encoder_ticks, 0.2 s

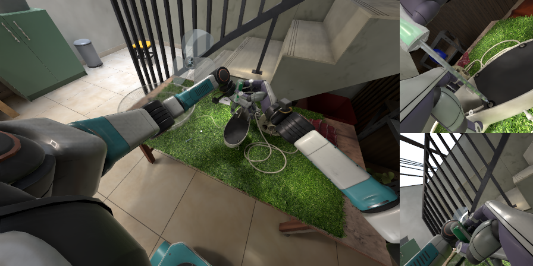R joints 66 24 -68 92 3 -2 124, 619 157 274, -6 99 -15, 95 10 29, 19, tips 16 29 121, 21 63 123, 5 63 123, -13 59 120, -27 60 108. L joints 62 24 -33 61 82 -71 -75, 697 131 93, 20 -15 -97, -14 97 -18, 71, tips 15 -6 122, 21 -96 121, 4 -88 123, -12 -87 120, -28 -88 105. Torso joints 185. Camera 175 42 544, 53 35 -77, 55 -84 0
2796,2317,1272,3093,2083,2021,3455,19,16,29,121,21,63,123,5,63,123,-13,59,120,-27,60,108,2755,2326,1667,2743,2980,1238,1192,71,15,-6,122,21,-96,121,4,-88,123,-12,-87,120,-28,-88,105,185

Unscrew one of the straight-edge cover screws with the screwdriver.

2790,2314,1273,3087,2081,2027,3452,4,17,51,113,21,51,120,5,58,121,-12,54,118,-27,60,108,2755,2325,1667,2743,2979,1239,1193,56,17,-20,121,21,-91,122,4,-81,123,-12,-87,120,-28,-88,105,185
